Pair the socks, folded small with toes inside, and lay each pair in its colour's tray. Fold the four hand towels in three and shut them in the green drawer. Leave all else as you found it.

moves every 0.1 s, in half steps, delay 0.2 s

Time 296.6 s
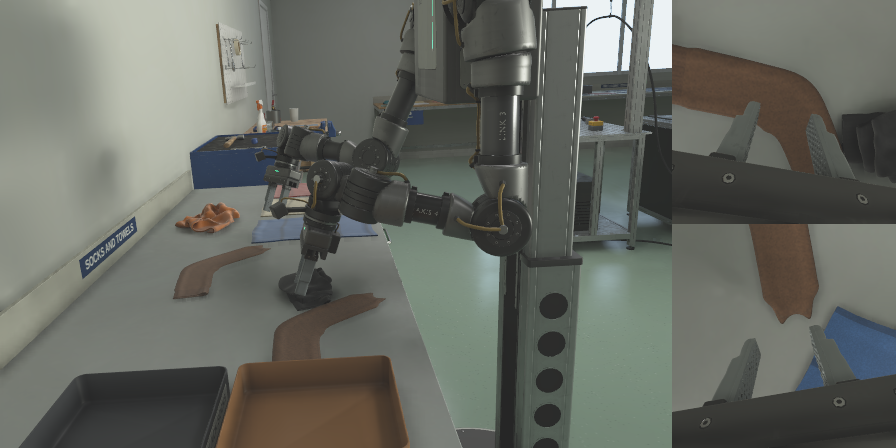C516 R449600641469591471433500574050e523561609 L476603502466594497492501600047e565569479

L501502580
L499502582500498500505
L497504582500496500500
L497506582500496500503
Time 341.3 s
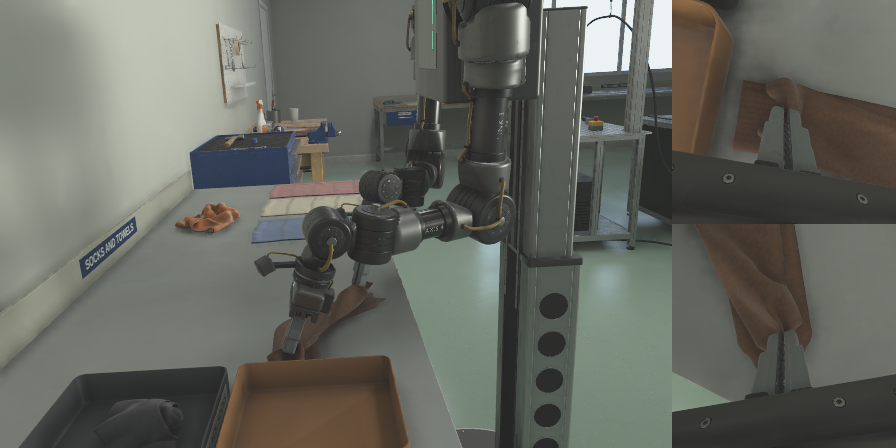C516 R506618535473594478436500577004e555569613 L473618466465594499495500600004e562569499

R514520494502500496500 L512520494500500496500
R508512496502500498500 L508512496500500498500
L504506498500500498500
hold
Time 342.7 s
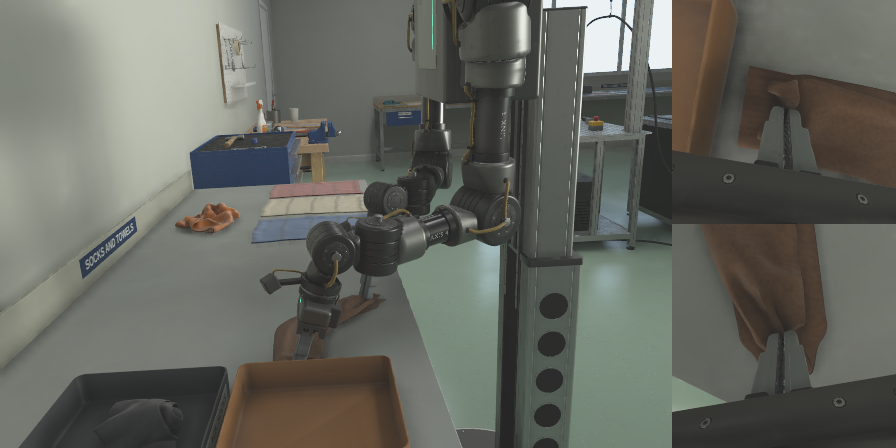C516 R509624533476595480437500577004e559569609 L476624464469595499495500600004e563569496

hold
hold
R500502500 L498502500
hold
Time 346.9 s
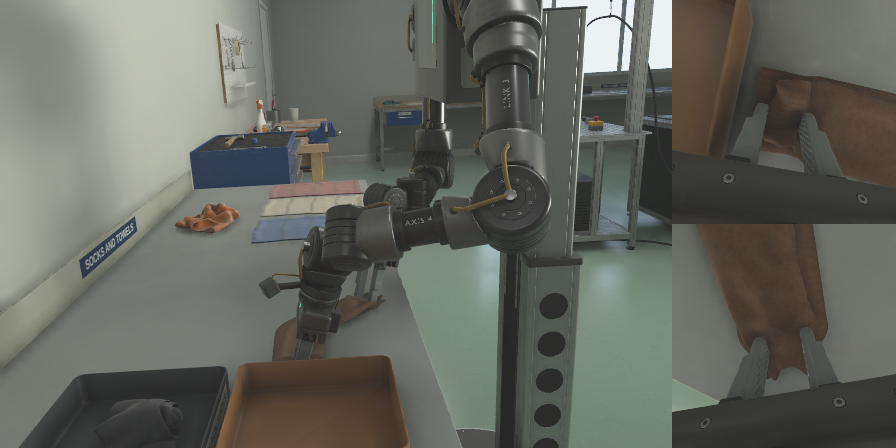C516 R509624533476595480437500577032e560569608 L476624461469595498495500600032e556551433

R500462500 L500462500e484480480
R500456500500500498500 L500456500e486486486
R498462502502502498500 L500462502500502500500e482484486
R496470508500506500500 L500470506500508498500e482484486
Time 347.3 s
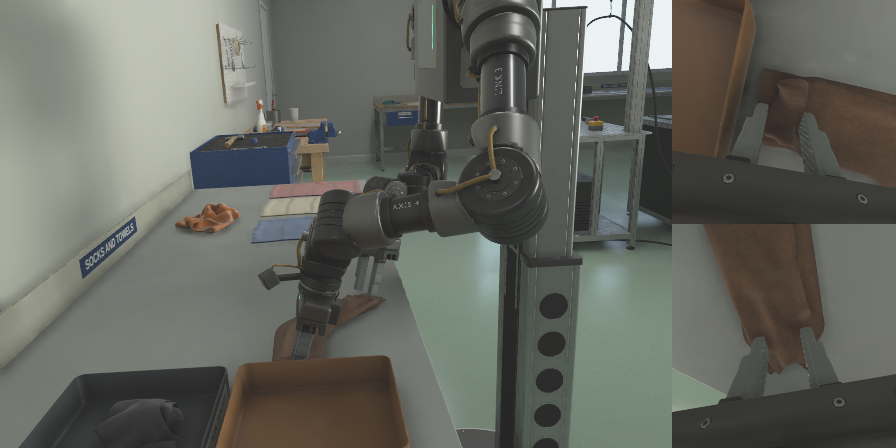C516 R509619533476595480437500577033e556569610 L476619460469595498495500600032e551544425

R492474518500510500500 L504476512500516498500
R490480534500514500500 L506478518500518500500
R484480550500514500500 L512480528500518500500
R480482566500514502500 L514480536500518500500
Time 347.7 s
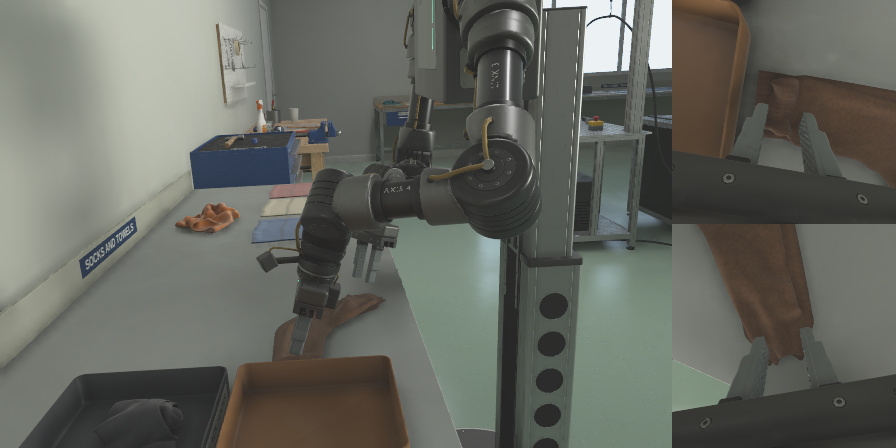C516 R508613535475595482441500580033e547568613 L476613462469595501502500600032e548541422

R475484576500514502500 L516482544500518500500
R471486584498514500500 L518484548500518500500
R469486592498514500500 L522484552500518498500
R471488596500512502500 L524486554500518498500e480506510
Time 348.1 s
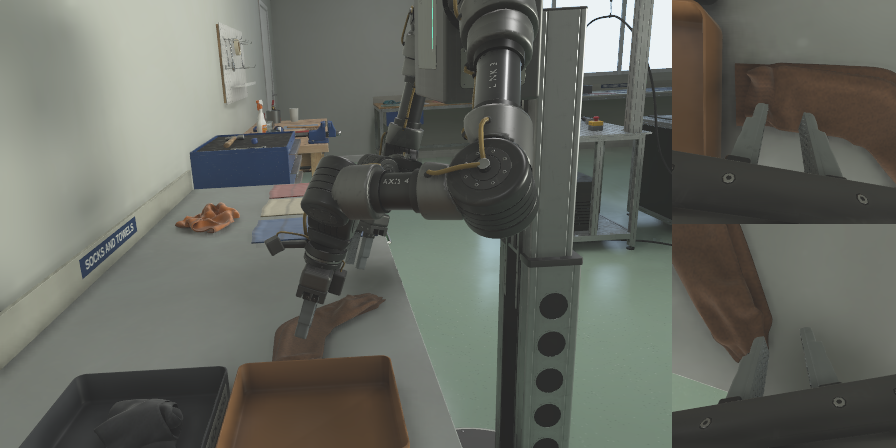C516 R503610549472595484449499586033e538566624 L479609469469595504515500599032e546541422

R467488600500512502500 L524488558500518500500e470494504
R467490600500514502500 L526490560500518500500e462488500
R467492598500514502500 L526492558500518500500e456486502
R467494594502514502500 L526496558500520498500e460496510
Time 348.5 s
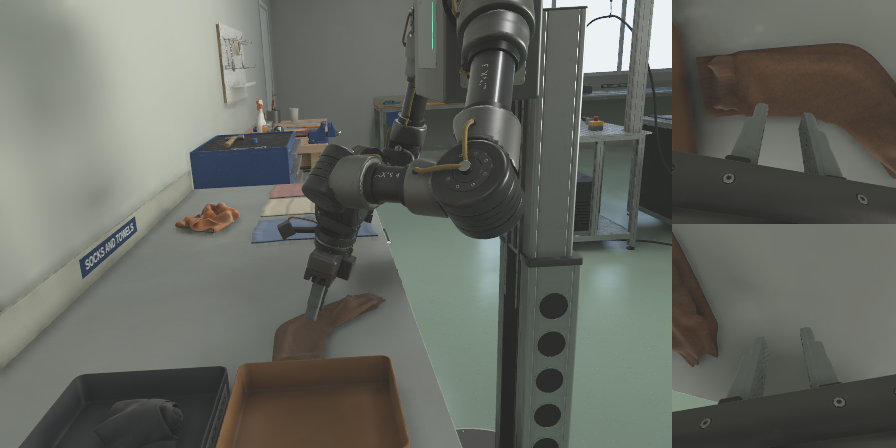C516 R497607569471594485457501590033e544565638 L484606481470595508527500596032e542542424

R469496590500514502500 L526498558500520500500e460498514
R469494586500516504500 L528500558498520500500e454496518
R473496584500516504500e550506478 L528502558498520500500e446494524
R471494584502516504500e542506466 L530504560496522500500e442498532
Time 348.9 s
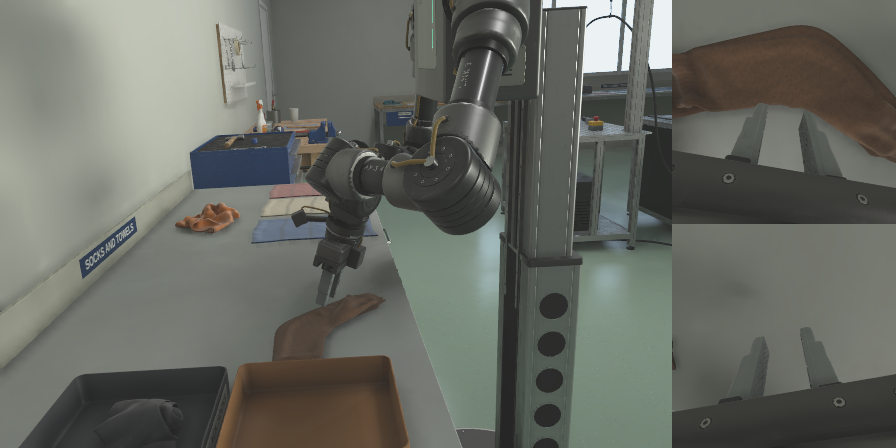C516 R492605585469594488464500593033e556566642 L489606491471595511538501592032e534540426

R469496582500516504500e540510446 L532508564496522498500e440502542
R469496584502516506500e533510430 L534512564496520498500e438504550
R471498586502516506500e519510422 L536514568496520500500e436504560
R473498586502514504500 L538516570494522500500e434506570
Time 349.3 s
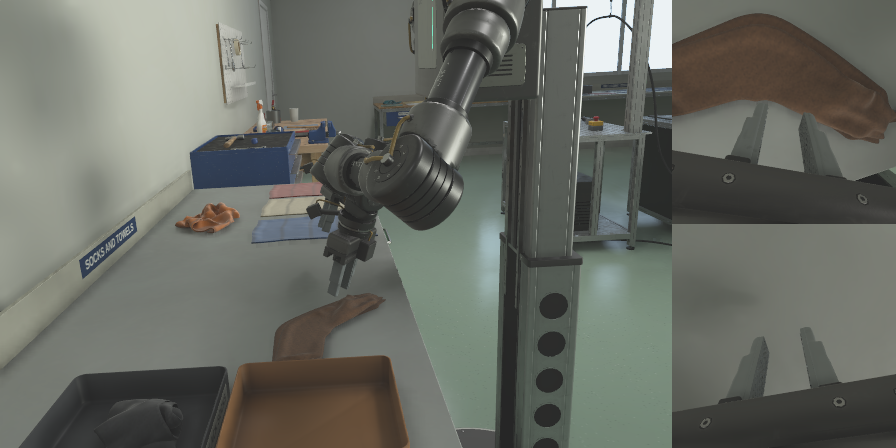C516 R485604604465593491476501597033e567568634 L496607505473595513553503585032e523540432

R471498586500516504500 L539518574494522500500e433508582
R471500586500516504500 L541522576496522500500e433500592
R471502588500516504500 L543524578496522500503e429494604
R471500588502516504500 L543526580496522500500e433492616
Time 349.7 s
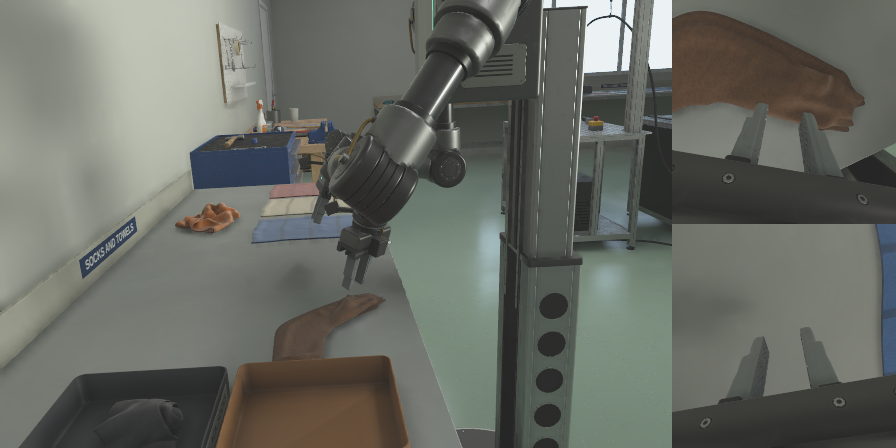C516 R480603622461592495486500599033e568569618 L503610520475596514565506576032e510541446

R473500578500514502500 L541524574496520498500e449490616
R484502548 L526516544496512498500e472494572
Le488496530
R500500498502502500500 L502500500
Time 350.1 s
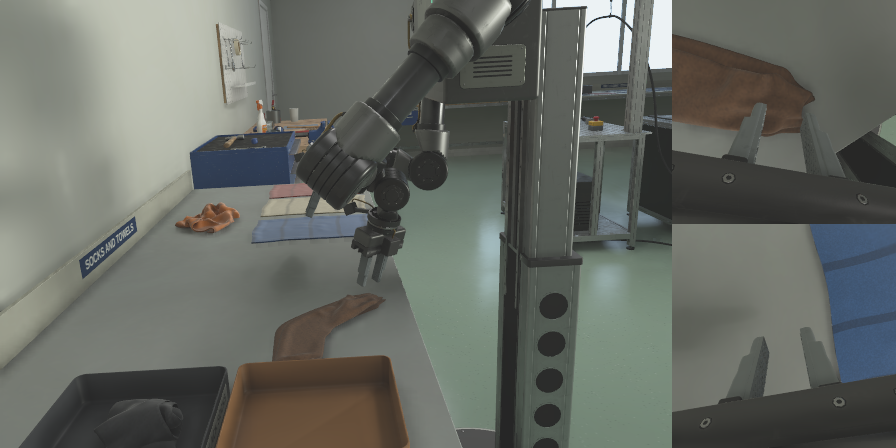C516 R475602639458591498496500600033e557569607 L512615535477596514575508565035e497540468

hold
R500500498
hold
hold
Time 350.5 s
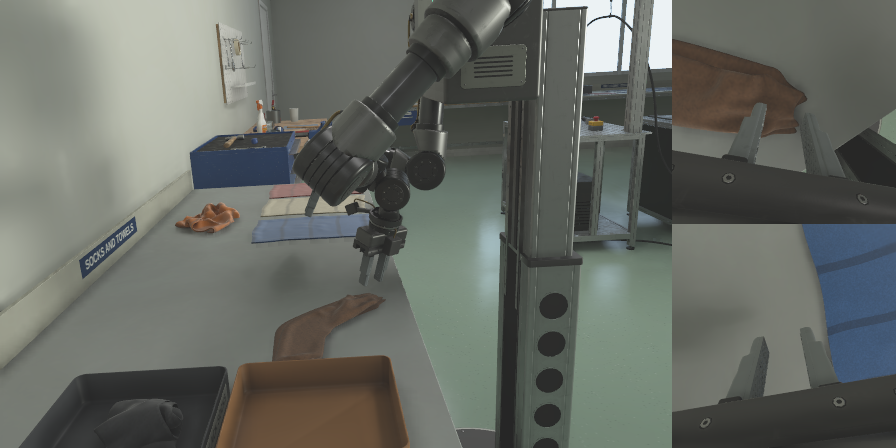C516 R474602639458591499497500600033e555569607 L512616535477596514576508565035e496540472

hold
hold
hold
hold
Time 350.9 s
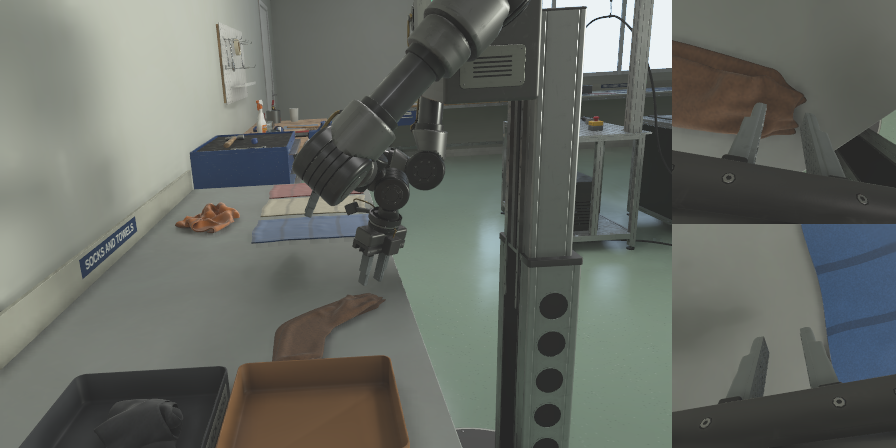C516 R474603639458591499497500600033e555569607 L512616536477596514576508565035e496539472

L500502500
L502506500
L502510498
L502512498
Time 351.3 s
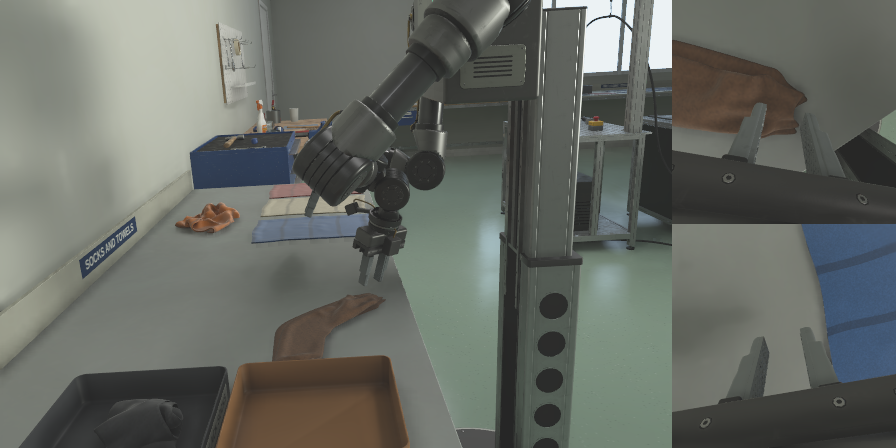C516 R474603639458591499497500600033e555569607 L512616536477596514576508565035e496540472

L502512498502500500500
L502510500
L500510500
L500512500
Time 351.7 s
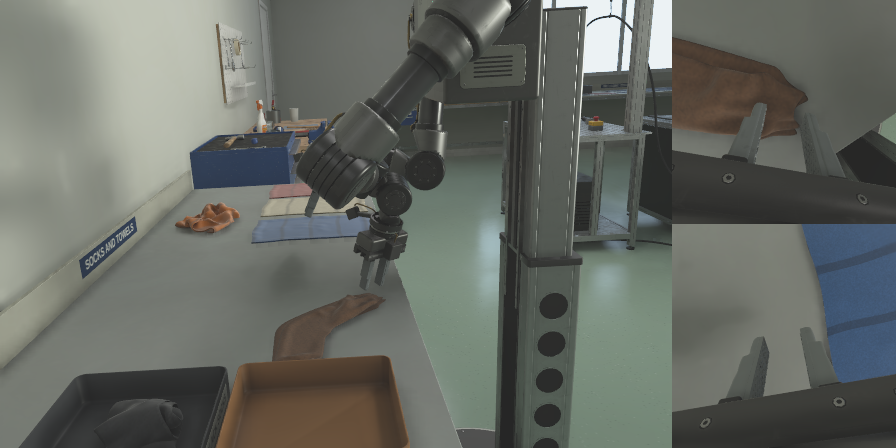C516 R474603639458591499497500600033e555569607 L513618535477596515576508565035e497540470

L502512498
L502512498
L502512498502500498500
L502512498
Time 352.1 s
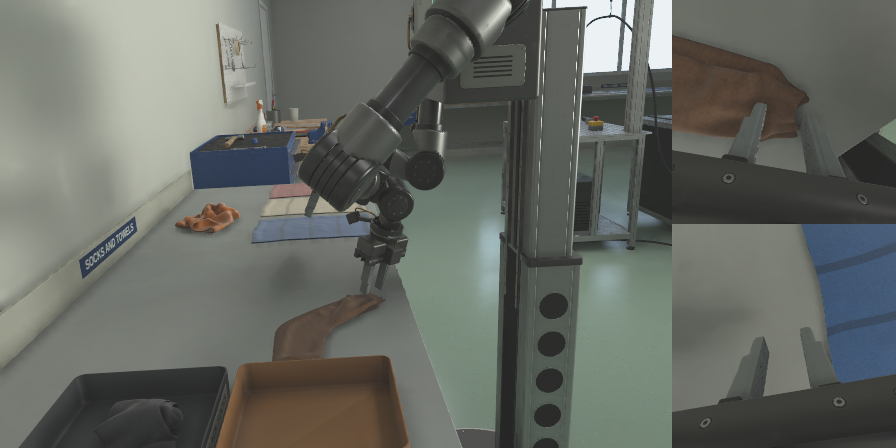C516 R474603639458591499497500600033e555569607 L513621535477596515576508565035e498541468

L500510498
L502510498
L502508500
hold
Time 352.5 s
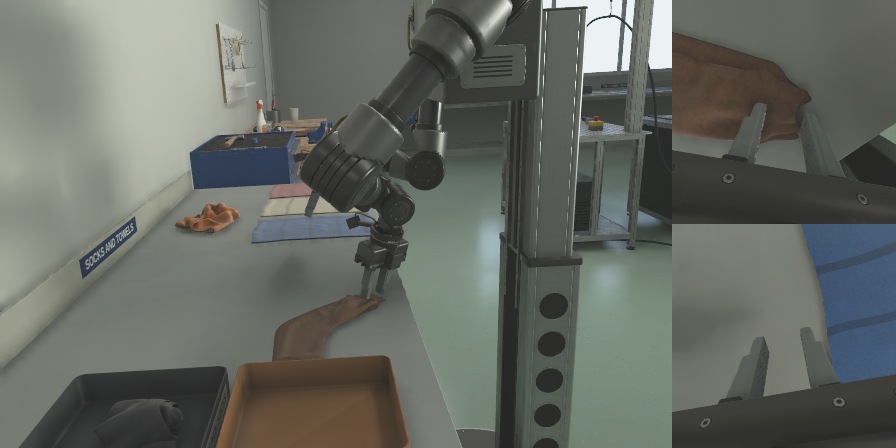C516 R474603639458591499497500600033e555569607 L513623535478596515576507565035e499541466

L500502500500500500497
L500500500
hold
hold
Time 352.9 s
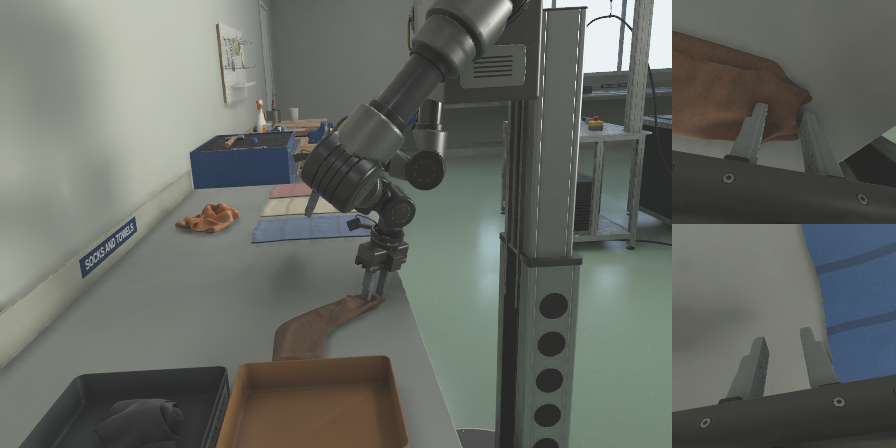C516 R474603639458591499497500600033e555569607 L513624535478596515576507565032e499541466

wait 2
L500502500
L500504500500500500503
L498506500
L498506502
hold
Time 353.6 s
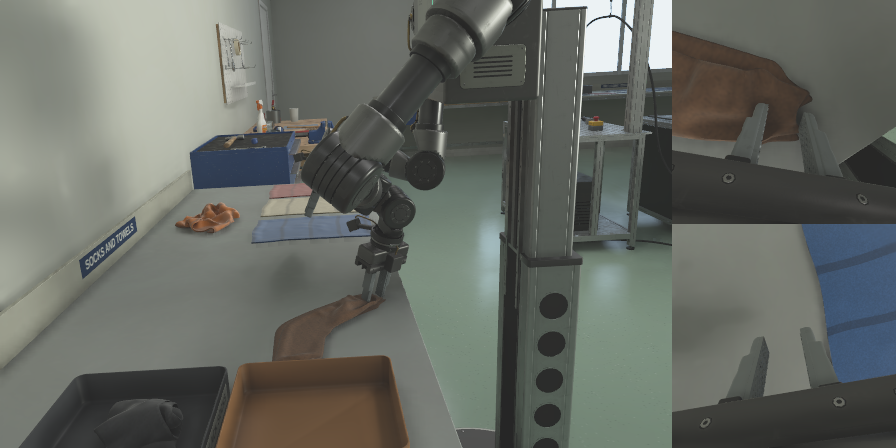C516 R474603639458591499497500600033e555569607 L513625535478596515576507565032e499541466

L498504500500500500497
hold
hold
hold
L498504498500500500493
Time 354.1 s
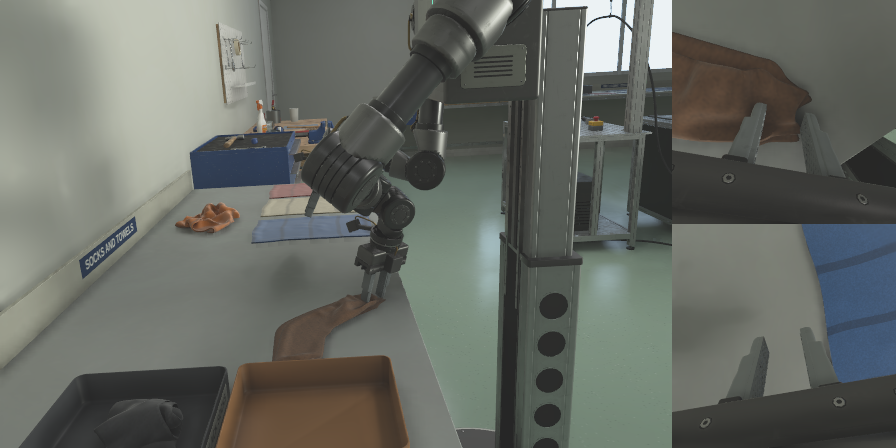C516 R474603639458591499497500600033e555569607 L513625535478596516576507565032e499541466

L494504496
L492502494500500500490
L490502492
L490502492500500500492
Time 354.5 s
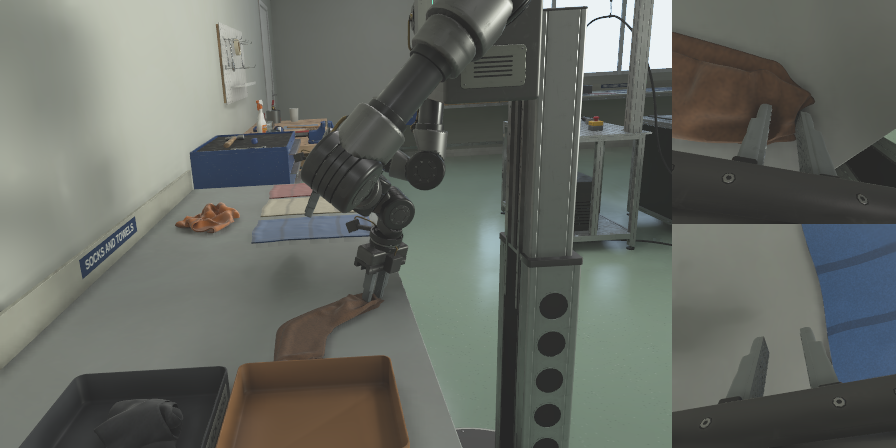C516 R474603639458591499497500600033e555569607 L513625535479596516576506565025e499541465

L488502490500500500492
L490504492
L494504494500500500495
hold
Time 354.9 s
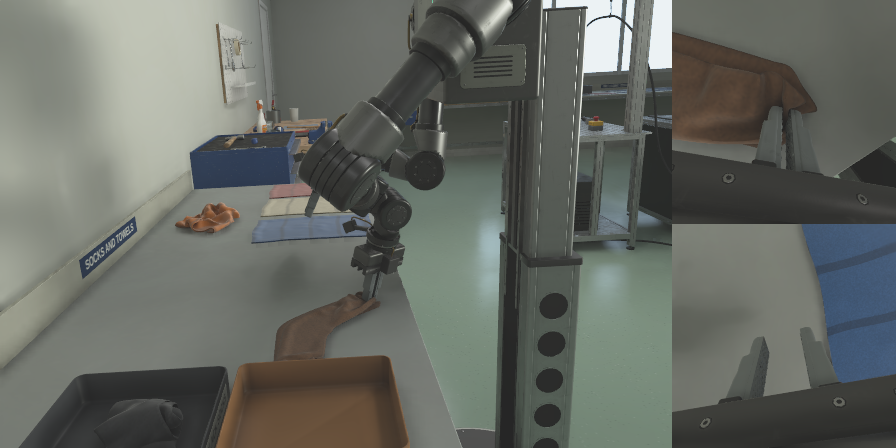C516 R474603639458591499497500600033e555569607 L511625533478596516576506565006e498540464

hold
L494492496
L490486490500500498500
L488480490
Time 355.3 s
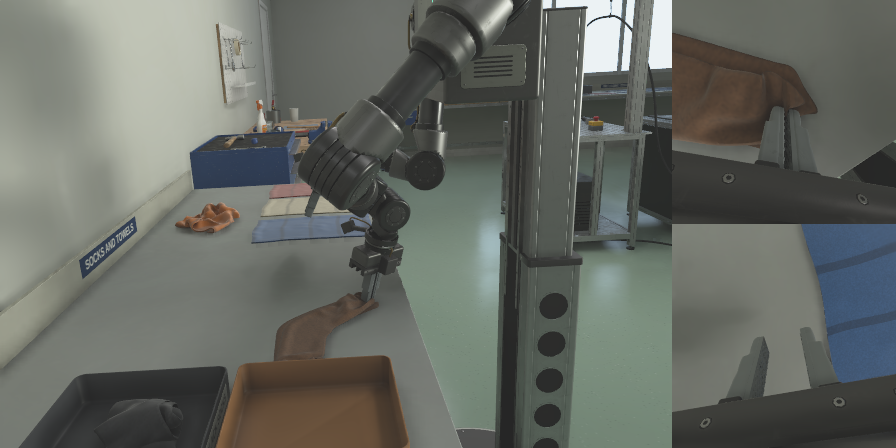C516 R474603639458591499497500600033e555569607 L510625533478596516576506565003e498539463

L488480490502502498500
L488478490502502498500
L490480490
L494486496
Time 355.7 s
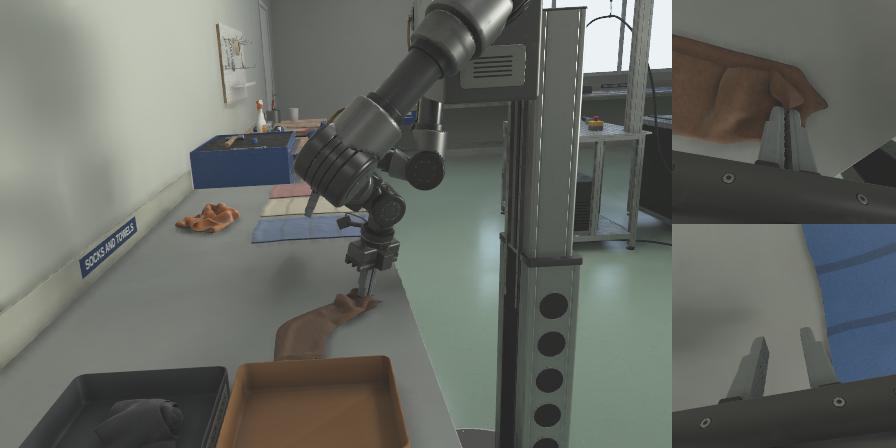C516 R474603639458591499497500600033e555569607 L508621531480596517576505564003e497537460

hold
hold
L500500500
hold
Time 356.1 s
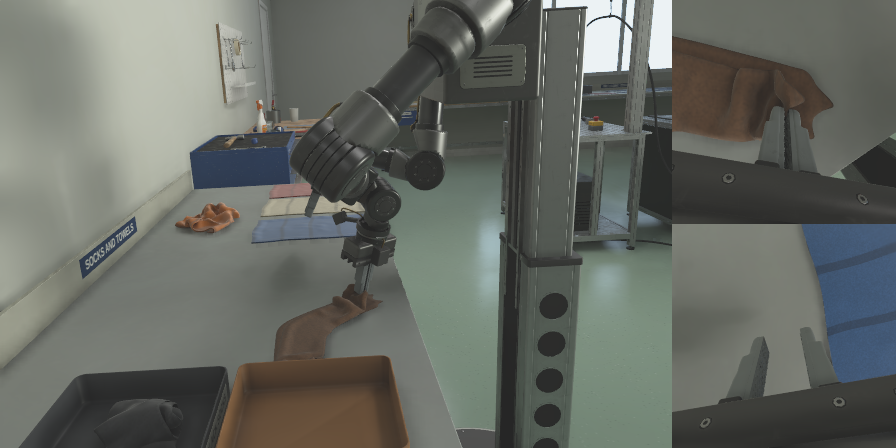C516 R474603639458591499497500600033e555569607 L506618530480596517577504564003e496535459

L498494496502500498500
L490482492504502494500
L484474488506502494500
L482472486506502494500
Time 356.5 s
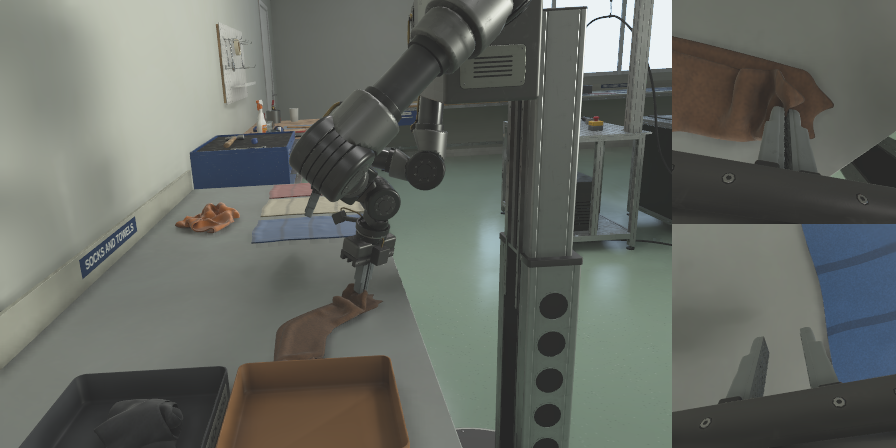C516 R474603639458591499497500600033e555569607 L506618529481597518577503564003e496534458

L480474484506502492500
L480476484506502492500
L480478484506502492500e492466468
L480480486508504490500
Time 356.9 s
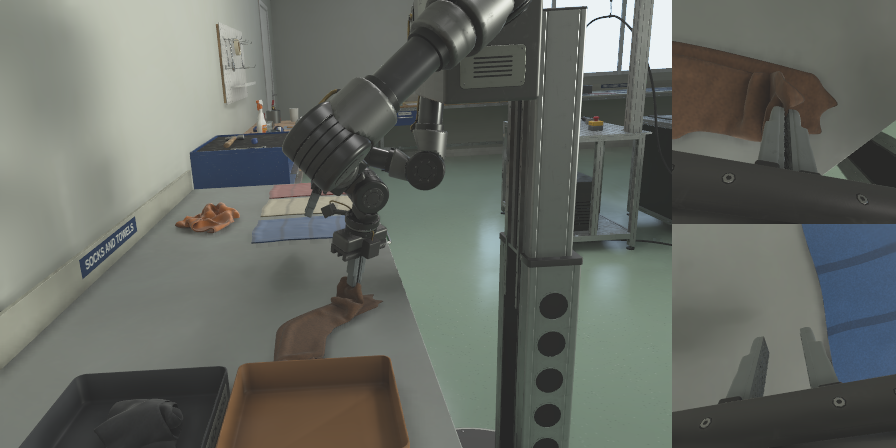C516 R474603639458591499497500600033e555569607 L502612526486597522578497563003e494529452

L476480484508504490500
L476480482508504490500
L474480482510504490500
L474484482510504488500
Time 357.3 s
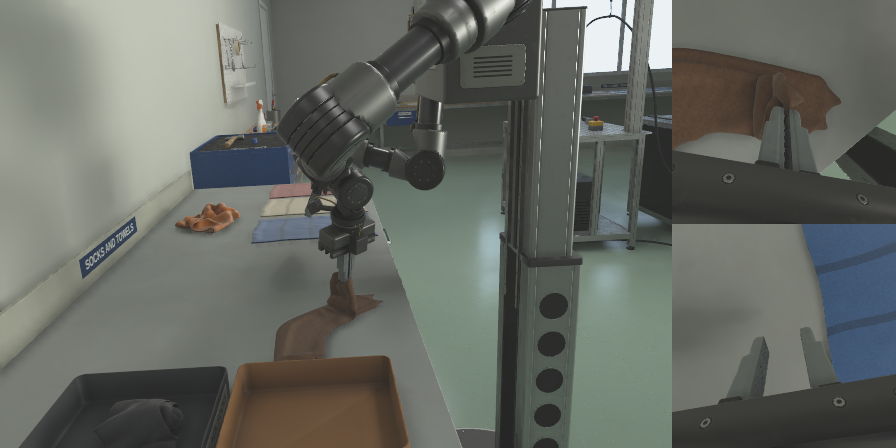C516 R474603639458591499497500600033e555569606 L498608523493596527579489561003e493522445

L474488482508504488500
L474490482508504490500
L474496482508504490500
L476500482510504488500
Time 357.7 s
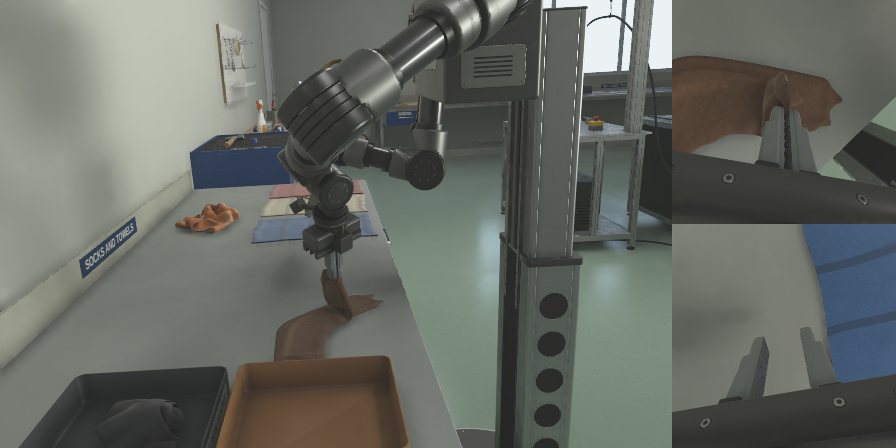C516 R474603639458591499497500600033e555569606 L493605520500594533579480558003e494517439

L476506480510504488500
L476512478510504488500
L474518478510504488500
L474520480510502488500
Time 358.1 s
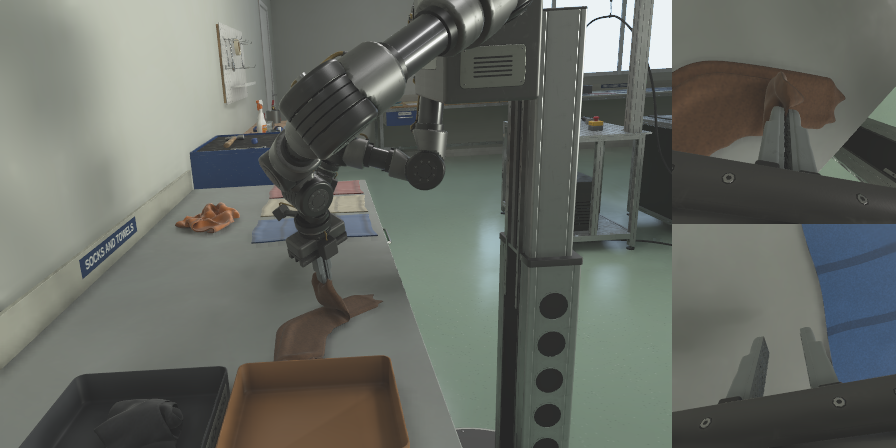C516 R474603639458591499497500600033e555569606 L488605515510591539579469553003e496515435

L476522480510502488500
L476524482510504488500
L478524482508504490500
L478526482508504490500
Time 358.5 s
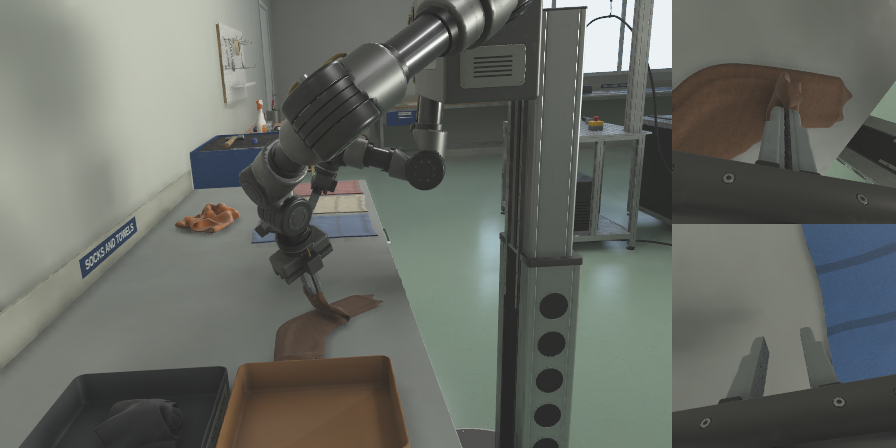C516 R474603639458591499497500600033e555569606 L482610511519587546577458549003e496515434

L478530482508504492500
L478534482506504492500
L480536482506502492500
L480538482506502490500
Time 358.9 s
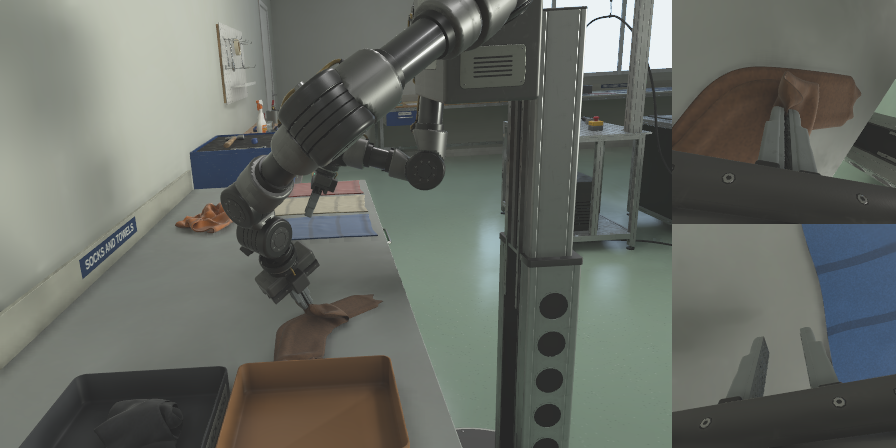C516 R474603639458591499497500600033e555569606 L478615507526583550575450544003e495517438

L484532488506502492500
L492516494
hold
hold
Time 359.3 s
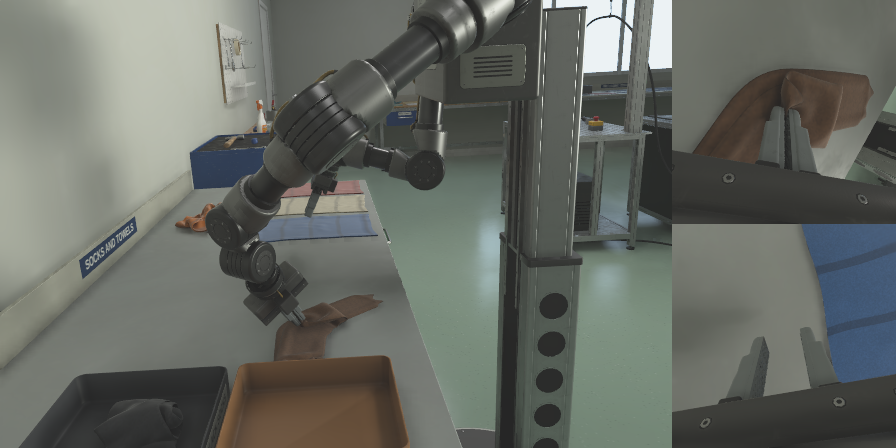C516 R474603639458591499497500600033e555569607 L474622504531579553572444540003e492521446

L500500500
hold
L500500502500500500510
L504500502500500500506
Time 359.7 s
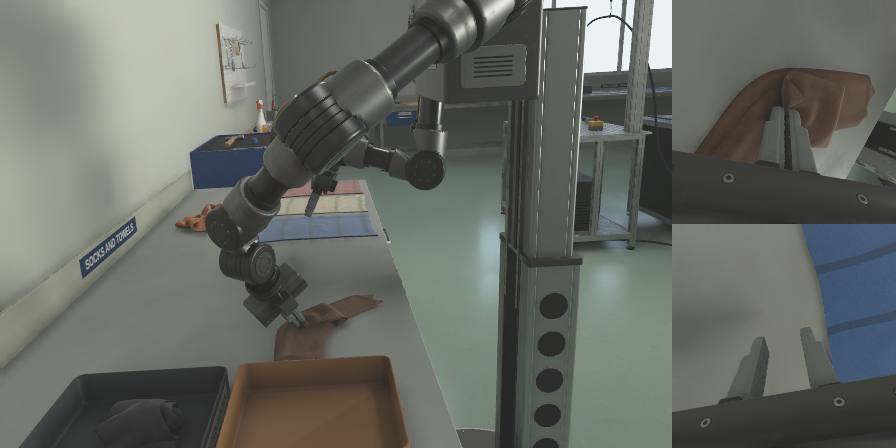C516 R474603639458591499497500600033e555569606 L474622504531579553572444540003e492522446

L508498504500500500507
L510498504
L508496504500500500509
L504496502
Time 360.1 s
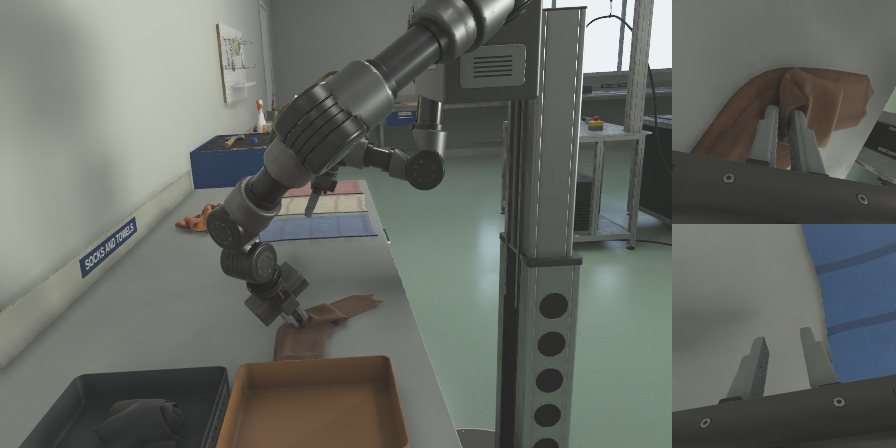C516 R474603639458591499497500600033e555569606 L475622505531579553573444540008e492522446

L498490496500500500504
L488466480
L480442466498500502500e494452464
L494442482492498510500e504452450
